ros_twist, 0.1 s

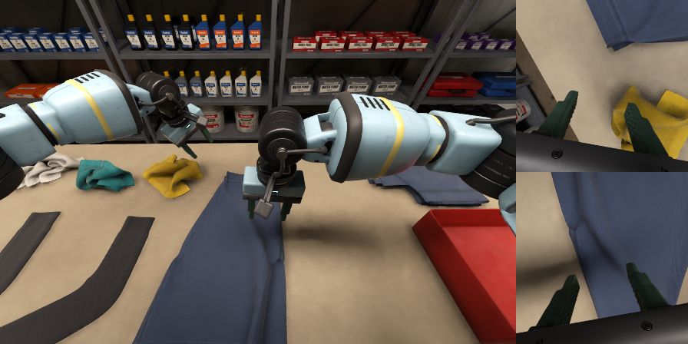R 430 -22 953, -2 7 -100, 4 100 7, 61. L 673 177 950, 24 -21 -95, -71 63 -32, 60. Base. Head 0 46. Camera 181 0 1343, 70 0 -72, 0 -100 0

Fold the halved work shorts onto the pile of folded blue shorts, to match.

right_twist: {linear: {x: 0.102, y: -0.083, z: 0.002}, angular: {x: 0.17, y: 0.09, z: -0.61}}
right_gripper: {position: 0.061}
left_twist: {linear: {x: -0.018, y: -0.037, z: 0.001}, angular: {x: -0.23, y: 0.30, z: 0.34}}
left_gripper: {position: 0.060}
cmd_vel: {linear: {x: 0.000, y: 0.000}, angular: {z: 0.00}}
head: {pan: 0.00, tilt: 0.00}
